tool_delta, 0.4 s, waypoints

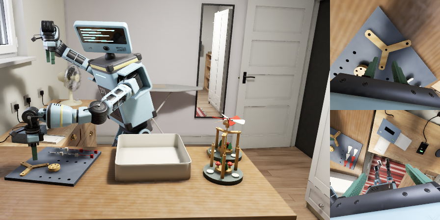R -711 176 1696, 0 100 0, -58 0 82, 110. L -620 588 1210, -1 100 0, -44 0 90, 39. Base. Camera 666, 1 27 96, 100 -3 0

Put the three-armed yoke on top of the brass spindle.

R500500500 L499499548500500499500 B500500500
